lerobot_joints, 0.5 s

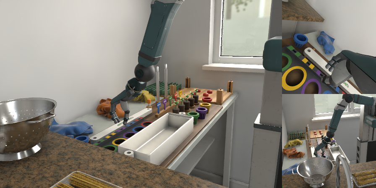R joints 88 67 91 -16 1, 96 -606 82, 1 0 -100, 1 -100 0, 26, tips 15 26 124, 21 67 125, 4 68 125. Torso joints 824. Base. Camera 768 -33 427, -79 -55 -26, -56 83 -4
{"j1.pos": 88.1, "j2.pos": 67.0, "j3.pos": 91.4, "j4.pos": -15.6, "j5.pos": 1.3, "grip.pos": 27, "thumb_x.pos": 15.1, "thumb_y.pos": 26.3, "thumb_z.pos": 124.5, "index_x.pos": 21.1, "index_y.pos": 67.2, "index_z.pos": 125.4, "middle_x.pos": 4.2, "middle_y.pos": 67.5, "middle_z.pos": 125.5, "t1.pos": 823.6, "forward.pos": 0.0, "left.pos": 0.0, "turn_left.pos": 0.0}

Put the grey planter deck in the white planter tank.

{"j1.pos": 88.0, "j2.pos": 72.4, "j3.pos": 87.4, "j4.pos": -17.1, "j5.pos": 1.4, "grip.pos": 15, "thumb_x.pos": 15.1, "thumb_y.pos": 31.3, "thumb_z.pos": 124.5, "index_x.pos": 21.1, "index_y.pos": 62.2, "index_z.pos": 125.4, "middle_x.pos": 4.2, "middle_y.pos": 60.6, "middle_z.pos": 125.5, "t1.pos": 823.6, "forward.pos": 0.0, "left.pos": 0.0, "turn_left.pos": 0.0}
